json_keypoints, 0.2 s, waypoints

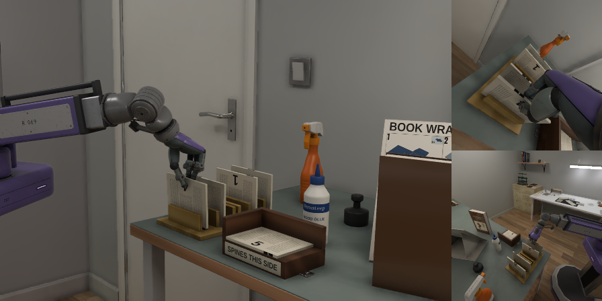R 617 70 125, 10 -6 -99, 49 87 -1, 1, tips 16 40 121, 23 56 121, 9 55 123, -8 30 73, -17 31 64. Base. Camera 1195 -1304 487, -32 93 -19, 94 33 1
{"arm": {"points": [605.1, 77.3, 244.6, 612.0, 60.4, 125.6, 622.4, 78.9, 125.4], "thumb": [16.3, 39.6, 121.1], "index": [22.7, 56.4, 121.5], "middle": [9.1, 55.2, 123.2], "ring": [-8.2, 29.8, 72.8], "little": [-16.5, 31.1, 63.8]}, "base": [0.0, 0.0, 0.000]}

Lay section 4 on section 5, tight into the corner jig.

{"arm": {"points": [604.9, 78.0, 283.3, 612.1, 61.7, 164.2, 621.9, 79.1, 164.1], "thumb": [18.5, 62.7, 109.9], "index": [21.5, 49.4, 119.2], "middle": [4.5, 39.1, 114.4], "ring": [-8.2, 28.8, 68.9], "little": [-15.6, 30.0, 59.9]}, "base": [0.0, -0.1, 0.000]}
